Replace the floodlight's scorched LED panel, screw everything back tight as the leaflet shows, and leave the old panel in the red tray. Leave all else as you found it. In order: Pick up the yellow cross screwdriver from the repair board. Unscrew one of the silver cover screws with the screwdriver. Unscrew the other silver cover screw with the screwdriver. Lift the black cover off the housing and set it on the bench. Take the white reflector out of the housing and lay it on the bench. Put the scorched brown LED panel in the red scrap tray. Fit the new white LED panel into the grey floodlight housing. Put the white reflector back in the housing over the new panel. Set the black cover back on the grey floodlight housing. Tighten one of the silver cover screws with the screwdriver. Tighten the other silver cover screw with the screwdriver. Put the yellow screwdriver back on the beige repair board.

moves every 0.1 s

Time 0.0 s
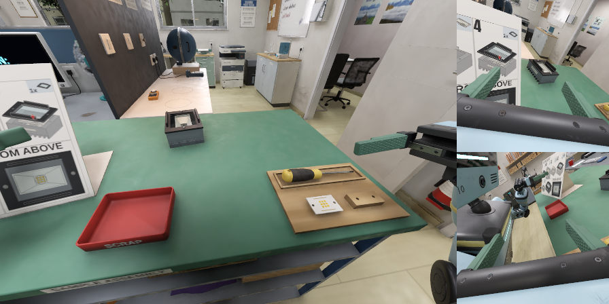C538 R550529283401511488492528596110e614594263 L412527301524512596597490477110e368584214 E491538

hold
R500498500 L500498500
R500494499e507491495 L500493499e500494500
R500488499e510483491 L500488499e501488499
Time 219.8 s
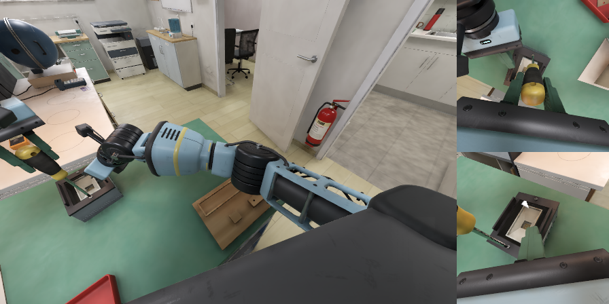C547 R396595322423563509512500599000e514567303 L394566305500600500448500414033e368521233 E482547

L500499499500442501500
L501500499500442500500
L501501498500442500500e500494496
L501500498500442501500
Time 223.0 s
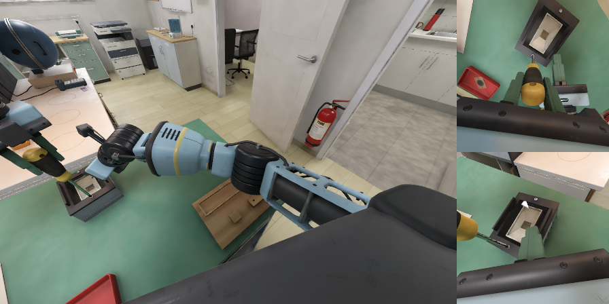C547 R396595322423563509512500599000e514567304 L395567305500600500549500587033e370513233 E482547

L499504499500560499500e496510499
L498504499500560499500e497508500
L498504499500560499500e497507499
L498504499500560499500e497507499
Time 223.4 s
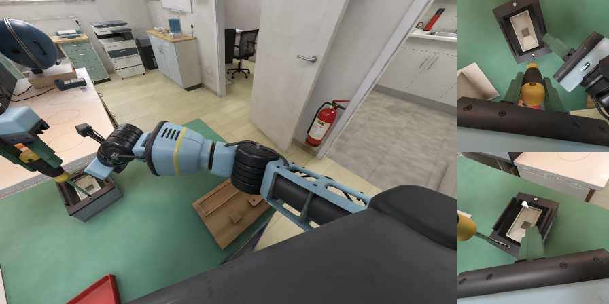C547 R396595322423563509512500599000e514567303 L395567304500600500596500528033e369516232 E482547

L498504500500559499500e497508500
L498504500500558499500e497506498
L498504501500557499500
L498504501500557499500
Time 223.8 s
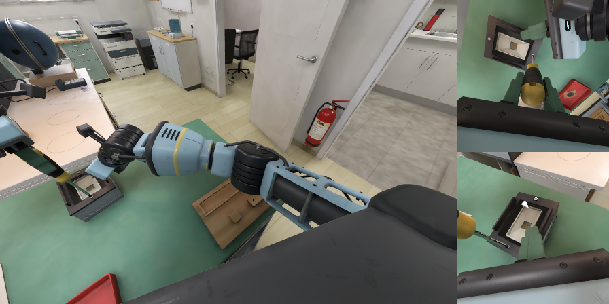C547 R396595322423563509512500599000e514568304 L394568304499600500583500445033e368519233 E482547

L498503501500557499500
L499503502500557499500e498506499
L499503502500557499500
L500503502500557499500
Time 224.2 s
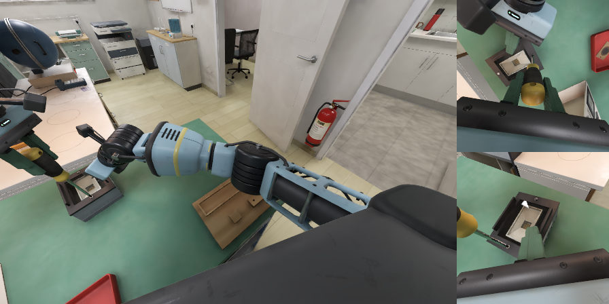C547 R396595322423563509512500599000e514568303 L394567305499600500502500400033e368521233 E482547

L500503502500558499500e499505501
L500503502500559499500
L500503502500560498500
L501503502499560499500e499505502
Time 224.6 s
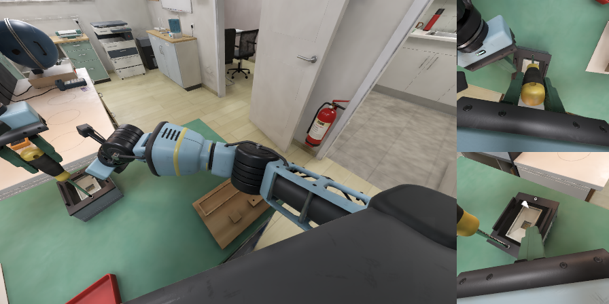C547 R396595322423563509512500599000e514568303 L394568306500600500424500435033e368523234 E482547

L501501501500541499500
L501497500500511499500
L500495500500481500500
L500496499500457500500e502493498
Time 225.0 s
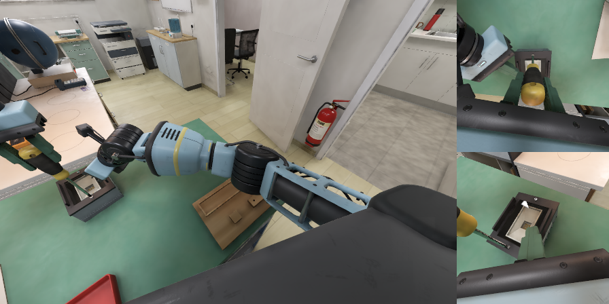C547 R396595322423563509512500599000e514567303 L394566306500600500423500436033e368523234 E482547

L499499498500445500500e501493498
L499500498500443500500
L500500499500443500500
L500500499500442500500e501495499
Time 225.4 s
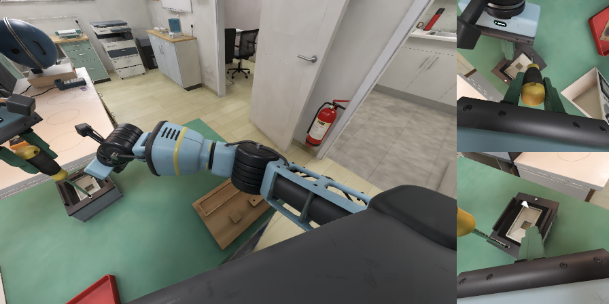C547 R396595322423563509512500599000e514567303 L394566305500600500498500400033e368521233 E482547

L501500498500442501500
L501499498500442501500
L501500498500442500500e501494498
L501500499500442500500
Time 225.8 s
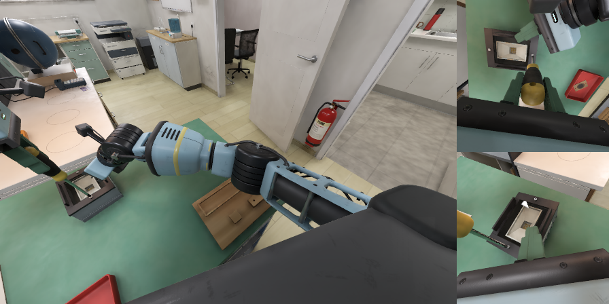C547 R396595322423563509512500599000e514567303 L394566304500600500568500427033e368518232 E482547

L502500500500442501500
L502500500500442501500e502494500
L502499500500442501500
L502500500500442500500
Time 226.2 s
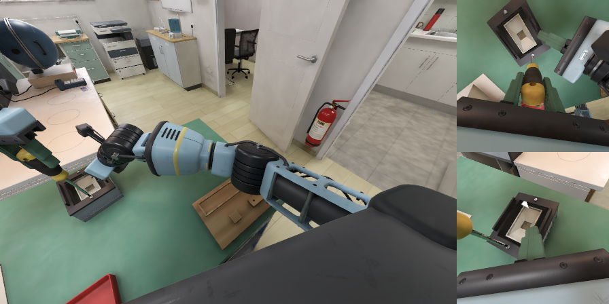C547 R396595322423563509512500599000e514567303 L395566304500600500599500516033e369516232 E482547

L502501501500442500500e502494499
L501500502500442501500
L501499502500442501500
L501500502500442500500e503492499
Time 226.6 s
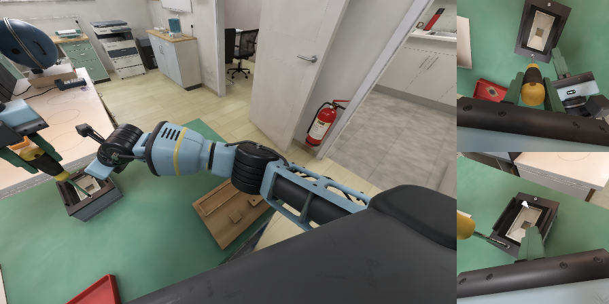C547 R396595322423563509512500599000e514567303 L396566305500600500551500586033e370514232 E482547

L500500501500442500500
L500500501500442501500
L500499502500442501500
L500500502500442501500e504491500
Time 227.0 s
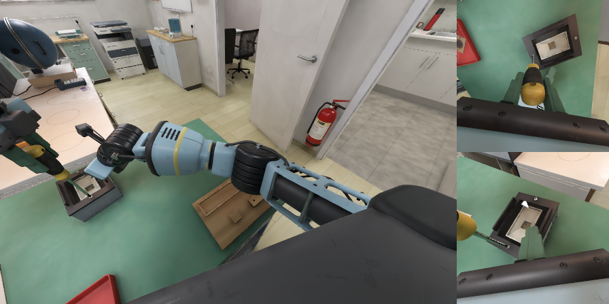C547 R396595322423563509512500599000e514567303 L395566305500600500466500594033e371511232 E482547

L499500501500457500500
L500500500500480500500
L500500500
hold
hold
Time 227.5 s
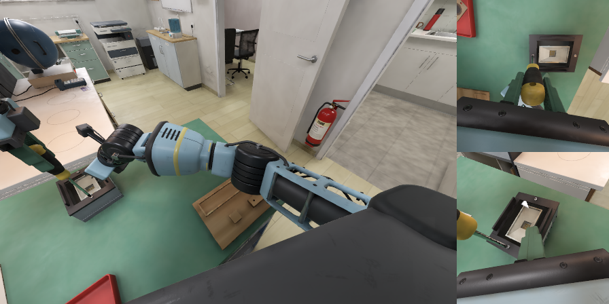C547 R396595322423563509512500599000e514567303 L395566306500600500441500581033e372509233 E482547

L500501500
L500504500500501500500
L500507499500506500500
L500506499500526500500
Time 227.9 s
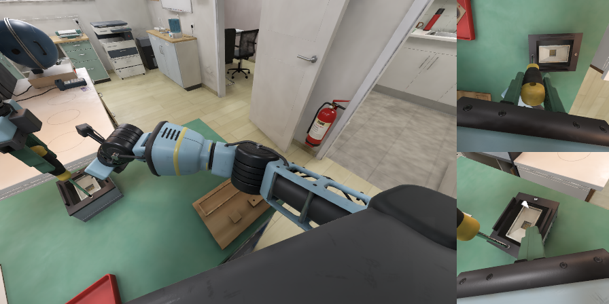C547 R396595322423563509512500599000e514567303 L395567306499600500444499583033e372509233 E482547

L500505499500547499500
L500504498499557499500e496508499
L500504498500560499500e497506499
L499504498500560499500e497507500
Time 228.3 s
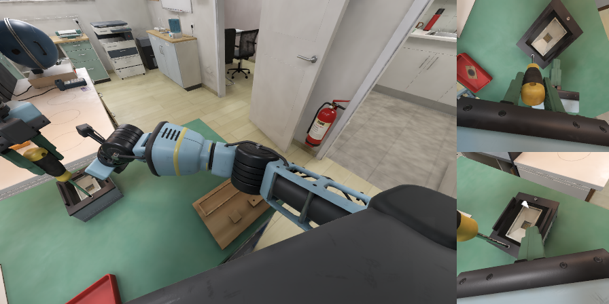C547 R396595322423563509512500599000e514567303 L396567305500600500530500595033e371512233 E482547

L499504498500560499500e496509499
L498504498500560499500e496509499
L498504499500560499500e496509499
L498504499500560499500e497508500
